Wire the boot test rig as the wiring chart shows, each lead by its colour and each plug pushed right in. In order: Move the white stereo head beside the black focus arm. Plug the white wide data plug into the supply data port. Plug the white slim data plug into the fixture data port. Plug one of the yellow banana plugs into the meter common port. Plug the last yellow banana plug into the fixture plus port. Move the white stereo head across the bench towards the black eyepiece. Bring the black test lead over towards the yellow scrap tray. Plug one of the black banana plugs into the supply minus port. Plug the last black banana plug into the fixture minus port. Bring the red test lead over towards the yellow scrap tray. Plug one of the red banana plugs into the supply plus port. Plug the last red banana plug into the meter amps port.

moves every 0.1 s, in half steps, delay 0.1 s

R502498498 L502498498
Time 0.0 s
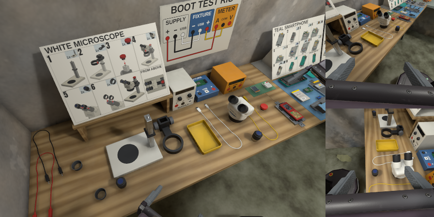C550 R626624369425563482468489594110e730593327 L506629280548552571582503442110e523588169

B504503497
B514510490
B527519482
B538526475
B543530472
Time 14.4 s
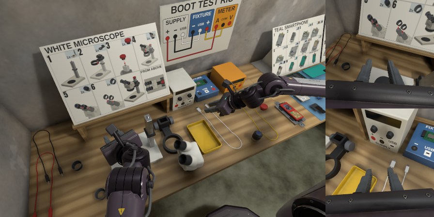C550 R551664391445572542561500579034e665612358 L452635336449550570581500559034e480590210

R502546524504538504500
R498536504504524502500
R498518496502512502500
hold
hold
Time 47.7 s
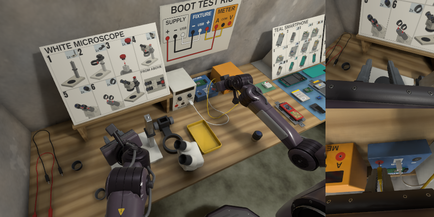C550 R570672434473571566408500462010e627653321 L452635336449550570581500559034e480591210

R504510500
R504512500
R504514500
R504514500
R504514500
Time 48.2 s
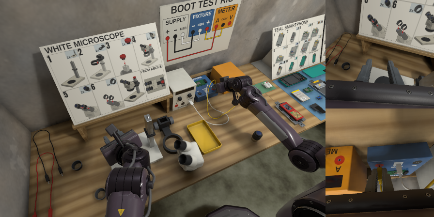C550 R570674434473570566408500462010e627653320 L452634336449550570581500559034e480591210

R504518500
R504520500
R504520500
hold
hold
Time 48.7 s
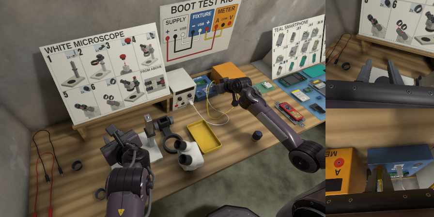C550 R570675434473570566408500462010e627653320 L452635336449550570581500559034e480591210

R504504500
R504498500
R504496500
hold
hold
R504496500500500500515
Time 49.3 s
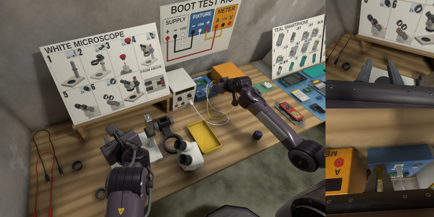C550 R570675434473571565408500462010e627653320 L452635336449550570581500559034e480591210

hold
hold
hold
hold
hold
hold
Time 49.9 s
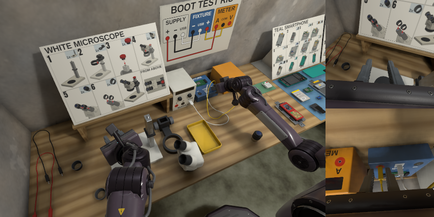C550 R570675434473571565408500462025e627653320 L452634336449550570581500559034e480591210

hold
R504486490
R510470480
R516450466
R519434454
R511424452504494498500
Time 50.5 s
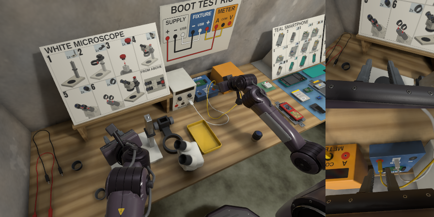C550 R572667429473571565408500462025e629655319 L452635336449550570581500559034e480591210

R497424458510486492500
R468422468526464480500
R440420475542442469500
R426418477550434463500
R422418477557436461512
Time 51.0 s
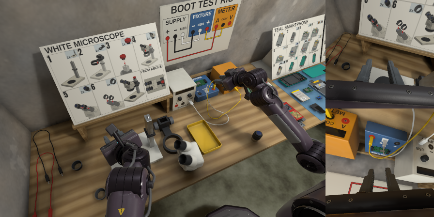C550 R563646420463560571427528437025e635656320 L452635336449550570581500559034e480591210

R424424471561440459500
R424430463563440459540
R425444447561436457540
R425456431559432453540e504486524
R427464421563432455540e506482526
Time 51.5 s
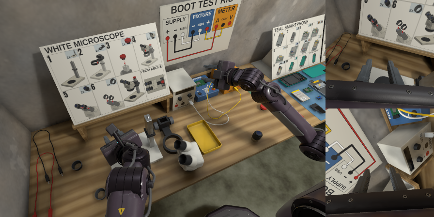C550 R542628409440540569491583445050e641652329 L452635336449550570581500559034e480591210

R429470415567434457540e516476534
R439484409569434459538e522472538
R449498403567434459500
R463518400563434459500
R473532396561434459500
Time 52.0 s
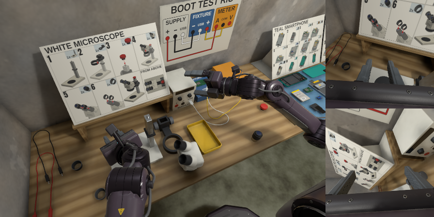C550 R524624385418533546544588515110e646646338 L452635336449550570581500559034e480590210

R483542394562432463500
R493546396562430467500
R509554404556432467500
R523562410550434467500e510474524
R537570416546436469500
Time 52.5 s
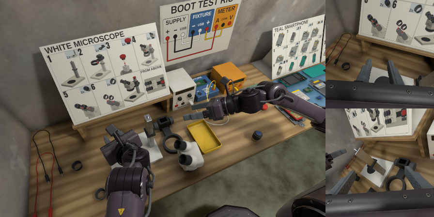C550 R522637357413547513536543583110e652637346 L452635336449550570581500559034e480590210

R547572423542438471500
R551570427538438473500
R549566433534440476500
R539550451524452484500
R524532468514468492500
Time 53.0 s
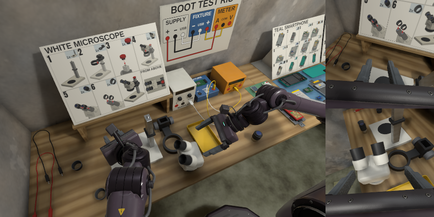C550 R534657337427567488487504599110e656631351 L452634336449550570581500559034e480591210

R514516484506484496500
hold
hold
hold
hold
R492506496
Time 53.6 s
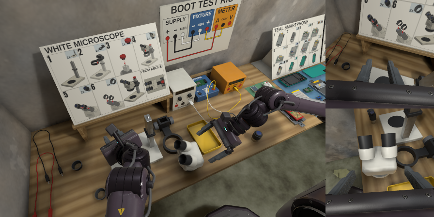C550 R536660335430570483477500597110e656630351 L452635336449550570581500559034e480591210

R480518494
R466532490
R458540485
R460538487
R468532490
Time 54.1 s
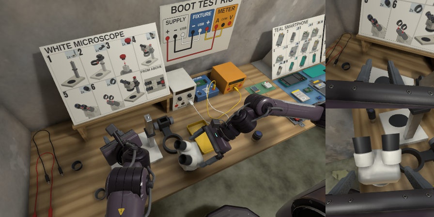C550 R527667333430570483477501597110e650633350 L452635336449550570581500559034e480591210

R474528490
R476526492
R478522494
R482518496
R492510496
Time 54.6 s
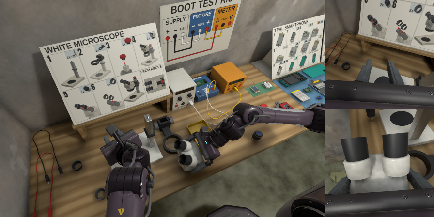C550 R519675331430570483477501597110e643635348 L452635336449550570581500559034e480591210

hold
hold
R502498500502500500460
R502498500502500500460
R502498498500500500460
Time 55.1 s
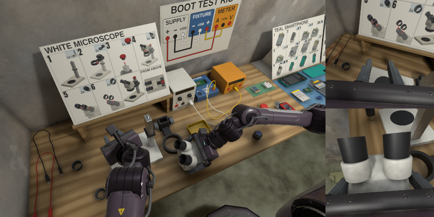C550 R519676331430570484477500597110e642636347 L452634336449550570581500559034e480591210

hold
R502498498500500502460
R502498500500500502490
R502498500500500500490
R502498500500500500490
hold
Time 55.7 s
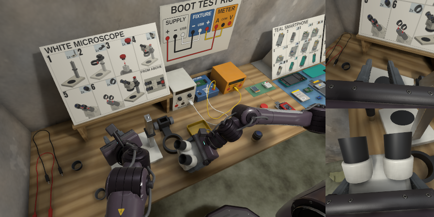C550 R519676330431570484477500597098e642636347 L452635336449550570581500559034e480591210

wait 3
R502484500
R502470500
R502442500e490488508
R508428500
R526430512500498502500
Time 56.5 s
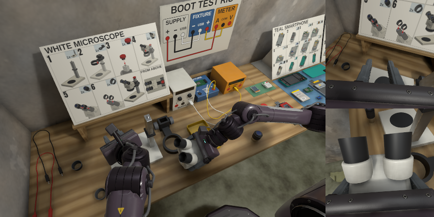C550 R519671331431570484477500597098e641634348 L451635336449550570581500559034e480591210

R546446527500494502500
R571470543500492502500
R591486555500490502500
R599492563500488500500
R601494565500486500500
